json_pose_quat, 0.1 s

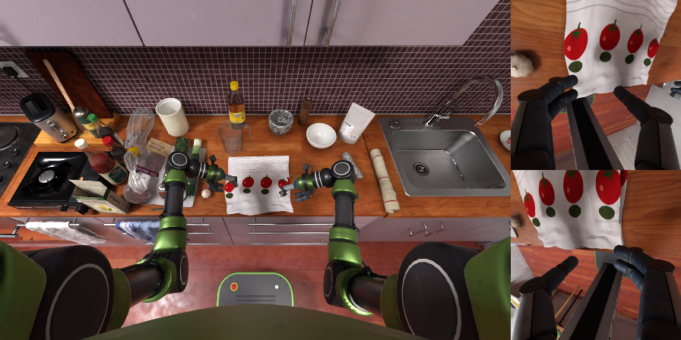R 456 -144 996, -1 40 -92, 0 -92 -40, 52, tips 0 -35 145, 12 34 146, -12 34 147. L 497 115 998, 2 -40 -92, -1 -92 40, 52, tips 0 35 145, 12 -34 147, -12 -34 147. Base. Head 0 60. Camera 99 0 1828, 50 0 -87, 0 -100 0
{"right": {"position": [0.456, -0.144, 0.996], "rotation": [0.202, -0.979, -0.001, 0.003], "gripper": 0.052, "thumb": [0.000, -0.035, 0.145], "index": [0.012, 0.034, 0.146], "middle": [-0.012, 0.034, 0.147]}, "left": {"position": [0.497, 0.115, 0.998], "rotation": [0.202, 0.979, -0.003, 0.011], "gripper": 0.052, "thumb": [0.000, 0.035, 0.145], "index": [0.012, -0.034, 0.147], "middle": [-0.012, -0.034, 0.147]}, "base": [0.000, 0.000, 0.000], "head": [-0.001, 1.050]}

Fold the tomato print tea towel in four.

{"right": {"position": [0.460, -0.116, 1.015], "rotation": [0.158, -0.987, 0.000, 0.001]}, "left": {"position": [0.538, 0.086, 1.018], "rotation": [0.155, 0.988, -0.004, 0.013], "thumb": [0.000, 0.036, 0.145]}, "head": [0.001, 1.049]}
